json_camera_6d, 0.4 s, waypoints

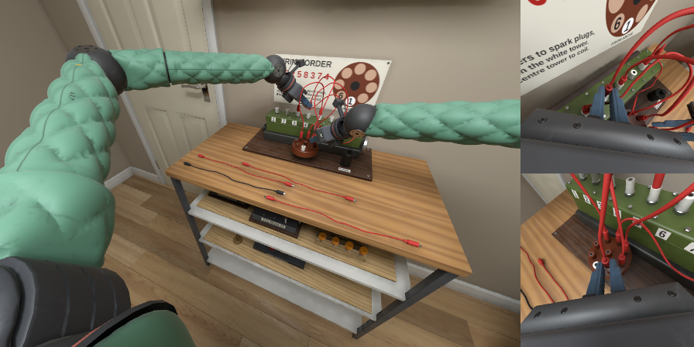R 206 -128 705, -33 7 94, 90 -28 34, 10. L 198 -286 772, 73 37 58, 28 61 -74, 10. Base. Camera 1304, 0 -77 -64
{"right": {"position": [0.206, -0.128, 0.705], "rotation": [-0.291, -0.956, -0.028, 0.897, -0.283, 0.340], "gripper": 0.010}, "left": {"position": [0.198, -0.286, 0.772], "rotation": [0.627, -0.701, -0.340, 0.280, 0.610, -0.741], "gripper": 0.010}, "base": [0.000, 0.000, 0.000]}

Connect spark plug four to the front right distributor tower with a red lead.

{"right": {"position": [0.206, -0.115, 0.716], "rotation": [-0.291, -0.956, -0.029, 0.897, -0.283, 0.340], "gripper": 0.000}, "left": {"position": [0.197, -0.272, 0.783], "rotation": [0.627, -0.702, -0.339, 0.281, 0.609, -0.742], "gripper": 0.000}, "base": [0.000, 0.000, 0.000]}
